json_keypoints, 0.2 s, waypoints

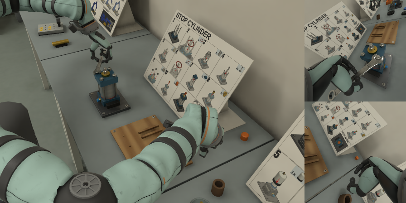R 584 -343 108, 0 0 -100, 94 34 0, 6, tips 15 26 91, 15 53 92, 6 36 62. L 476 187 122, -28 -11 -95, -84 52 18, 3, tips 14 -27 91, 15 -48 92, 5 -37 52. Camera 221 -711 687, 36 68 -64, 88 -47 0
{"right": {"points": [583.5, -342.5, 228.2, 571.2, -347.2, 108.2, 596.0, -338.2, 108.2], "thumb": [15.1, 25.6, 90.5], "index": [14.8, 53.1, 91.8], "middle": [5.6, 36.1, 62.5]}, "left": {"points": [509.6, 200.5, 236.5, 466.4, 192.8, 124.2, 485.9, 180.7, 120.0], "thumb": [14.5, -26.7, 90.7], "index": [15.3, -47.6, 91.9], "middle": [5.2, -37.4, 52.5]}}

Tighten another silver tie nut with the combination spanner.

{"right": {"points": [583.1, -342.9, 228.4, 570.8, -347.5, 108.4, 595.5, -338.5, 108.4], "thumb": [14.9, 24.8, 90.4], "middle": [5.6, 36.2, 62.6]}, "left": {"points": [509.0, 200.6, 237.2, 467.1, 191.9, 124.6, 484.2, 181.3, 120.9], "thumb": [15.5, -32.9, 88.2], "index": [16.7, -43.5, 89.8], "middle": [5.2, -37.4, 52.4]}}
